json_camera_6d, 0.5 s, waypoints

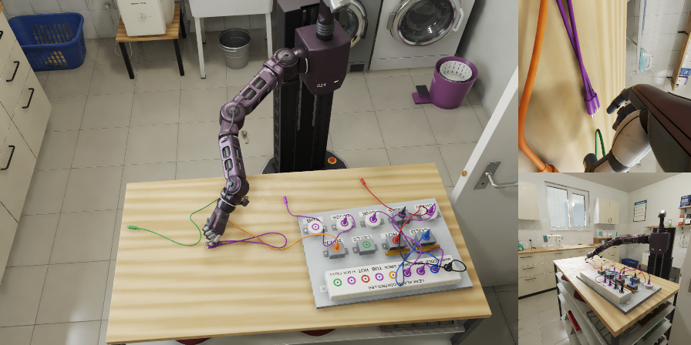R -178 211 1608, -69 47 55, 6 79 -61, 40, tips 13 4 97, 13 75 98, 5 36 63, -8 34 56, -17 33 50. Base. Camera 1427, -3 -61 -79
{"arm": {"position": [-0.178, 0.211, 1.608], "rotation": [0.724, 0.387, 0.571, 0.058, 0.791, -0.609], "gripper": 0.040, "thumb": [0.013, 0.004, 0.097], "index": [0.013, 0.075, 0.098], "middle": [0.005, 0.036, 0.063], "ring": [-0.008, 0.034, 0.056], "little": [-0.017, 0.033, 0.050]}, "base": [0.000, 0.000, 0.000]}

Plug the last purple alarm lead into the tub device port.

{"arm": {"position": [-0.186, 0.207, 1.612], "rotation": [0.725, 0.388, 0.570, 0.057, 0.790, -0.610], "gripper": 0.039, "thumb": [0.013, 0.004, 0.097], "index": [0.013, 0.075, 0.098], "middle": [0.005, 0.037, 0.063], "ring": [-0.008, 0.034, 0.056], "little": [-0.018, 0.033, 0.049]}, "base": [0.000, 0.000, 0.000]}
